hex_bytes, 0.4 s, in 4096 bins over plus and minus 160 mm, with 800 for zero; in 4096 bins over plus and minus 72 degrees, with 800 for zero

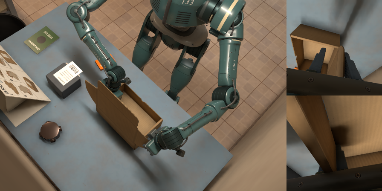R -53 1337 618, -22 95 -20, 70 1 -71, 9. L 137 1189 384, -25 94 23, -68 -1 -73, 40. Base. Camera 1359, 8 89 44, 100 -9 0

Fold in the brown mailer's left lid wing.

800800800800800800EEC68763D89764478C3C1A3F800800800
